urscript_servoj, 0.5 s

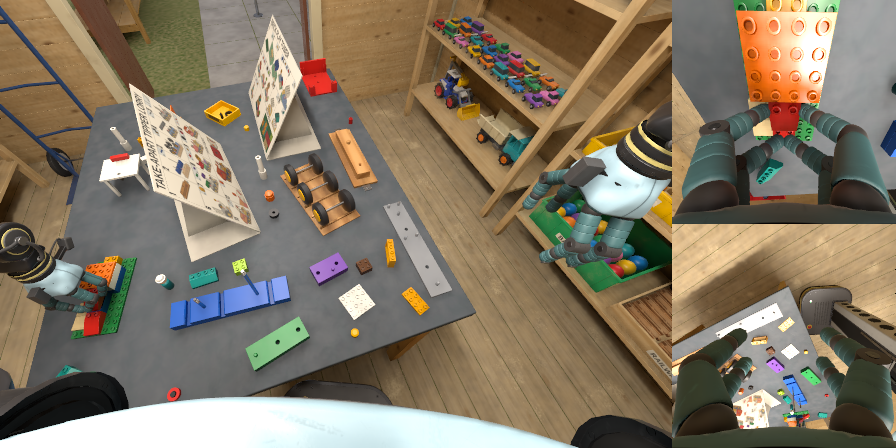R joints 113 81 -97 127 -75 97 50, 362 -288 1133, 0 8 -100, -100 5 0, 76, tips 18 -46 131, 19 46 131, -19 46 131, -19 -46 131. L joints 48 93 -88 86 -84 57 -86, 289 576 852, -10 -1 -99, 23 -97 -1, 26, tips 19 22 130, 19 -21 131, -19 -7 127, -19 7 127. Torso joints 781. Base. Head 4 56. Camera 123 6 1469, 56 4 -83, 7 -100 0
servoj([1.9746, 1.4206, -1.7009, 2.2184, -1.3081, 1.6911, 0.8711]) # right
rq_move(83) # right
set_thumb([0.018, -0.046, 0.131]) # right
set_index([0.019, 0.046, 0.131]) # right
set_middle([-0.019, 0.046, 0.131]) # right
set_ring([-0.019, -0.046, 0.131]) # right
servoj([0.8351, 1.6262, -1.5272, 1.4951, -1.4644, 0.9888, -1.5048]) # left
rq_move(195) # left
set_thumb([0.019, 0.022, 0.130]) # left
set_index([0.019, -0.021, 0.131]) # left
set_middle([-0.019, -0.007, 0.127]) # left
set_ring([-0.019, 0.007, 0.127]) # left
set_torso([0.781])
set_base([0.000, 0.000, 0.0000])
set_head([0.0720, 0.9781])

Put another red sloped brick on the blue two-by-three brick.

rq_move(82) # right
servoj([0.8322, 1.6205, -1.5293, 1.4877, -1.4625, 0.9849, -1.5080]) # left
rq_move(179) # left
set_thumb([0.019, 0.026, 0.131]) # left
set_index([0.019, -0.025, 0.131]) # left
set_middle([-0.019, -0.011, 0.127]) # left
set_ring([-0.019, 0.011, 0.127]) # left
